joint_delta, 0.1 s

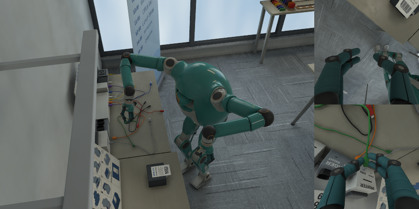R joints 90 79 -75 122 74 -66 -37, 489 -221 875, 30 10 -95, -27 96 2, 7, tips 0 -14 145, 12 10 146, -12 10 147. L joints 84 115 -61 122 -68 82 -60, 361 404 986, 1 -5 -100, 1 -100 5, 30, tips 0 24 145, 12 -23 146, -12 -23 146. Torso joints 431. Base. Camera 1098 1029 2312, -42 -59 -69, -79 61 -5

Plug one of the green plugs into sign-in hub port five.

R496549490544443473700493t500509497i500494498m500492497 L499499500500499500501499t500500500i500500500m500499500 B500500500
